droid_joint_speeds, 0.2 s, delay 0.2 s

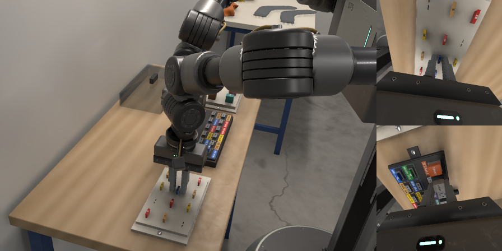R joints 100 -11 -118 71 -64 18 99, 543 34 59, 0 0 -100, 96 -27 0, 25. L joints 100 28 -122 95 -62 7 51, 544 246 32, 0 0 -100, 97 -26 0, 16. Torso joints 712. Camera 551 938 639, -2 -85 -53, -100 -1 7

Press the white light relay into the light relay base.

[0.00, -0.01, 0.00, 0.00, 0.00, -0.01, 0.01, 0.66, 0.00, 0.03, 0.01, 0.06, 0.02, -0.07, 0.03, 1.00, 0.002]
